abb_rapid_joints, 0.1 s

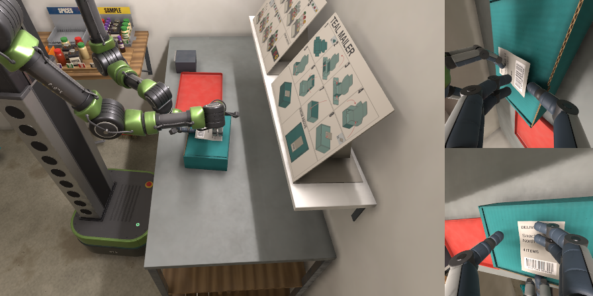R joints -14 21 70 58 -78 96, 588 42 927, 4 33 -94, 1 -94 -33, 50, tips 0 -34 145, 12 33 147, -12 33 147. L joints -41 1 99 -12 -101 47, 490 11 930, 72 20 -66, -67 0 -74, 25, tips 0 22 146, 12 -20 147, -12 -19 146. Torso joints 737. Base. Camera 650 -817 1806, -3 64 -77, 100 8 2
T_ROB_R: MoveAbsJ [-13.6,21.3,70.0,58.4,-77.7,96.4], vmax, fine, tool0;
T_ROB_R: g_MoveTo 49.9;
T_ROB_R: Set_thumb [0.0,-34.0,145.3];
T_ROB_R: Set_index [11.5,33.3,146.7];
T_ROB_R: Set_middle [-11.5,32.7,146.7];
T_ROB_L: MoveAbsJ [-40.8,1.4,99.0,-11.6,-100.8,46.7], vmax, fine, tool0;
T_ROB_L: g_MoveTo 25.1;
T_ROB_L: Set_thumb [0.0,22.5,146.4];
T_ROB_L: Set_index [11.5,-20.1,146.6];
T_ROB_L: Set_middle [-11.5,-19.5,146.3];
Set_torso [737.1];
Set_base [0.0,0.0,0.0];

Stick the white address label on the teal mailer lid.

T_ROB_R: MoveAbsJ [-13.4,21.3,68.8,59.1,-77.2,95.1], vmax, fine, tool0;
T_ROB_R: g_MoveTo 58.9;
T_ROB_R: Set_thumb [0.0,-34.1,145.2];
T_ROB_R: Set_index [11.5,40.3,148.3];
T_ROB_R: Set_middle [-11.5,42.6,147.8];
T_ROB_L: MoveAbsJ [-42.0,0.1,101.1,-11.6,-101.9,47.8], vmax, fine, tool0;
T_ROB_L: g_MoveTo 24.2;
T_ROB_L: Set_thumb [0.0,21.2,145.8];
T_ROB_L: Set_index [11.5,-20.9,146.6];
T_ROB_L: Set_middle [-11.5,-19.4,146.2];
Set_base [0.1,-0.1,0.0];
